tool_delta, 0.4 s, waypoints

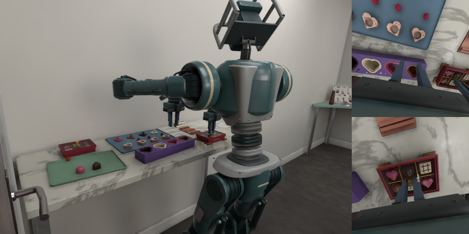R 222 401 1220, 0 100 0, 78 0 63, 14. L -2 335 1130, 0 100 0, 78 0 63, 31. Base. Camera 1331, 1 25 97, 100 -3 0

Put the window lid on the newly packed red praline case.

R500500501500500500510 L500500501 B500500500
